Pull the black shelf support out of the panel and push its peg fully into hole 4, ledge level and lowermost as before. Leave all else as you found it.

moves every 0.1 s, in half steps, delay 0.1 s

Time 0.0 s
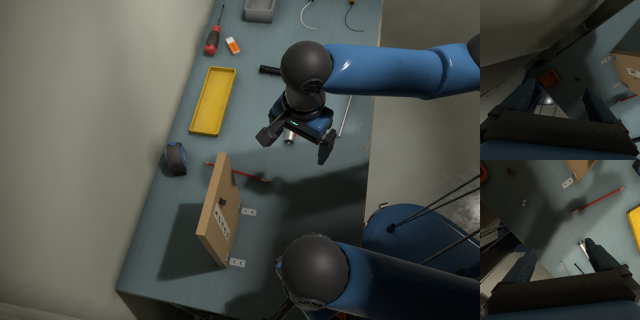C561 R511669349498600500421499561094e589631360 L507669277499600500448499586094e582635261

hold
B500497500
B499489500
B498479500
B498469500
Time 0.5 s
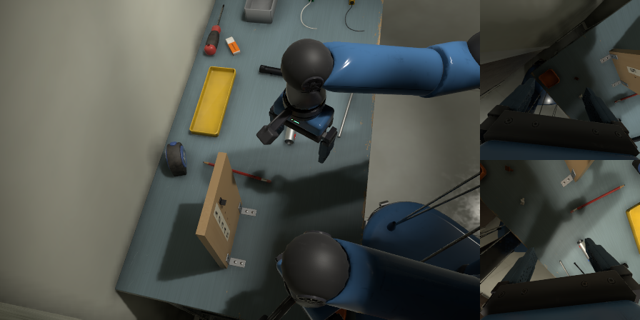C561 R512669351498600500421499561094e589631362 L507670279499600501448499586094e582635263

B498460500
B497453500
B496449499
B496448499
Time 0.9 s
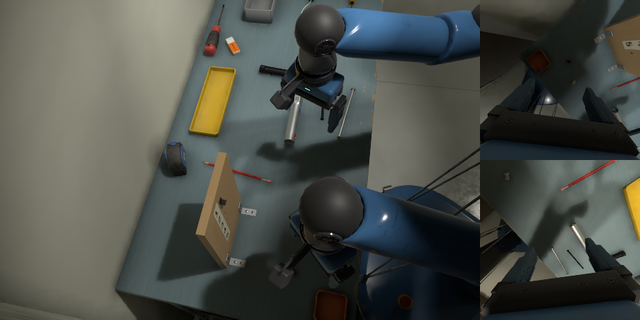C561 R519669370498600500421499561094e596631378 L515669298499600500448499586094e589635279

B497449500
B497451500
B497455500
B498461500
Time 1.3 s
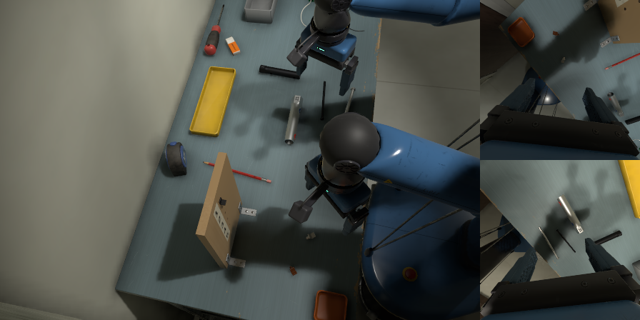C561 R528669391498600500421499561094e604631399 L523669319499600500448499586094e597635300

B498470500
B498480500
B499491500
hold
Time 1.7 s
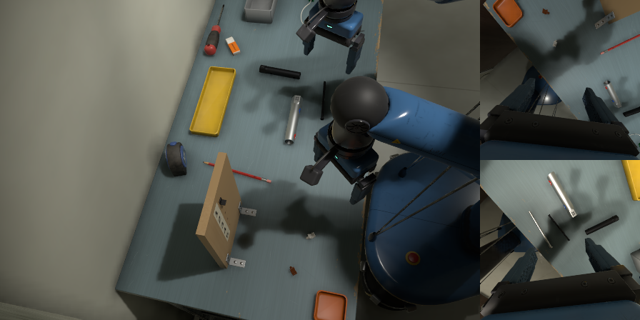C561 R532669403498600499421499561094e609631412 L528669331499600500448500586094e602635313

hold
hold
hold
hold
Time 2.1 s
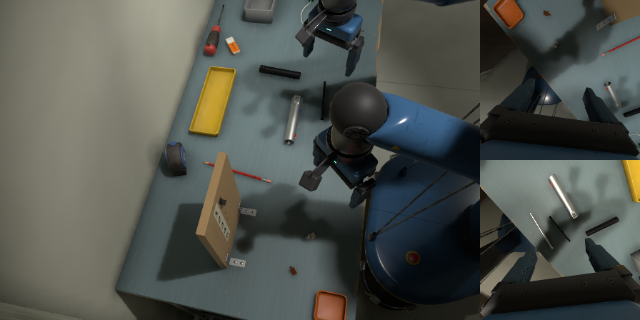C561 R531669401498600500421499561094e609631413 L527669329499600500448499586094e602635314

hold
hold
hold
L499502498502498499500
